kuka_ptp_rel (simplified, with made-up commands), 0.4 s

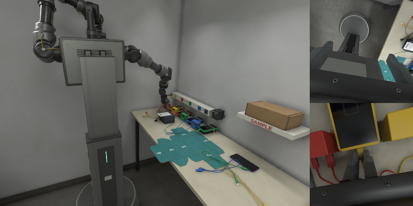R joints 18 65 -47 59 -48 -28 159, 336 -741 47, -1 -37 -93, -100 1 0, 11. L joints 162 -3 -103 112 -31 57 -130, 261 -59 639, 0 0 -100, 0 -100 0, 110. Torso joints 912. Base. Camera -1071 97 653, 85 -41 -32, -43 -90 3

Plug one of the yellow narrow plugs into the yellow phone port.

R: PTP_REL {A1 -0.02, A2 -0.04, A3 -0.01, A4 -0.16, A5 0.20, A6 0.15, A7 -0.16}
R: GRIP(26.2)
L: PTP_REL {A1 -0.02, A2 -0.14, A3 -0.04, A4 -0.16, A5 -0.01, A6 0.05, A7 -0.05}
